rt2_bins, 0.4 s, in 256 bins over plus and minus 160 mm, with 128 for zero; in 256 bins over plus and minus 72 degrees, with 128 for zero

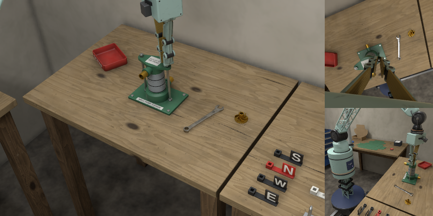R 860 -42 192, 0 0 -100, -48 -88 0, 12. Camera -50 -753 997, 58 48 -66, 58 -81 -8

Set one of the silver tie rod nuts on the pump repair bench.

0 128 128 130 128 128 139 255
